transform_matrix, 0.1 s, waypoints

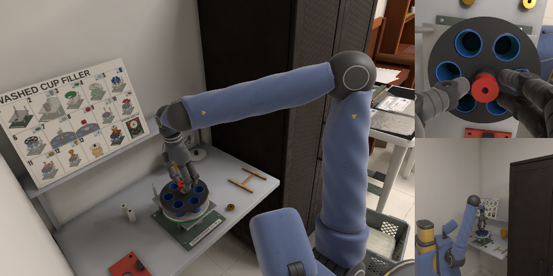R 546 -16 187, 0 0 -100, -98 -18 1, 34, tips 0 -29 177, 15 28 178, -15 27 179. Base. Camera -143 290 838, 71 -45 -54, -58 -81 -10
matrix: 0.179 -0.984 -0.005 0.546 -0.984 -0.179 -0.005 -0.016 0.004 0.005 -1.000 0.187; gripper: 0.034; thumb: 0.000 -0.029 0.177; index: 0.015 0.028 0.178; middle: -0.015 0.027 0.179
base: 0.000 0.000 0.000

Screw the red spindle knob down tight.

matrix: 0.818 -0.575 -0.003 0.547 -0.575 -0.818 -0.006 -0.015 0.001 0.007 -1.000 0.187; gripper: 0.035; index: 0.015 0.027 0.178; middle: -0.015 0.028 0.179
